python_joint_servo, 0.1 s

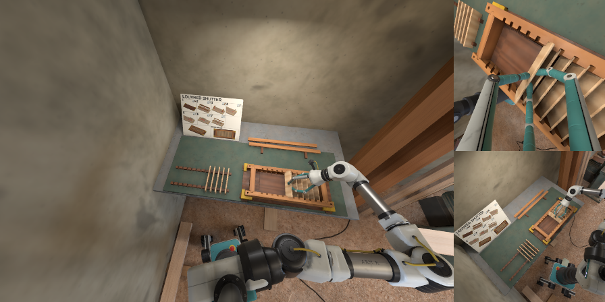R joints 78 113 -91 107 -55 66 -88, 342 -447 86, 21 49 -85, -29 -80 -53, 18, tips 0 -5 199, 17 11 200, -18 11 200. Torso joints 290. Base. Camera 114 -26 999, 50 -10 -86, -21 -98 -1
arm.servo_j([1.366, 1.968, -1.596, 1.871, -0.966, 1.147, -1.529])
arm.gripper.move(0.018)
arm.move_thumb(0.000, -0.005, 0.199)
arm.move_index(0.017, 0.011, 0.200)
arm.move_middle(-0.018, 0.011, 0.200)
torso.move(0.290)
base.move(0.000, 0.000, 0.000)

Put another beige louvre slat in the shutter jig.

arm.servo_j([1.362, 1.964, -1.608, 1.879, -0.969, 1.125, -1.527])
arm.gripper.move(0.014)
arm.move_thumb(0.000, 0.006, 0.195)
arm.move_index(0.017, 0.003, 0.199)
arm.move_middle(-0.017, 0.003, 0.198)
